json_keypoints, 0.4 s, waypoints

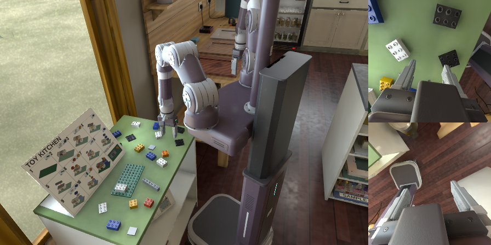R 262 -399 305, 0 0 -100, 0 -100 0, 94. L 395 59 55, -1 1 -100, -95 -31 0, 62. Base. Camera -429 780 945, 56 -57 -60, -74 -67 -5
{"right": {"points": [262.6, -398.9, 424.6, 262.3, -341.8, 304.7, 262.3, -455.8, 304.6]}, "left": {"points": [395.8, 57.8, 175.3, 356.0, 46.7, 55.4, 434.0, 72.2, 55.2]}, "base": [0.0, 0.0, 0.000]}

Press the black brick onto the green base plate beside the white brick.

{"right": {"points": [262.4, -399.1, 424.5, 262.3, -342.0, 304.6, 262.3, -456.0, 304.5]}, "left": {"points": [415.1, -44.5, 169.2, 375.1, -55.5, 49.4, 453.8, -32.0, 49.1]}, "base": [0.1, -0.1, 0.000]}
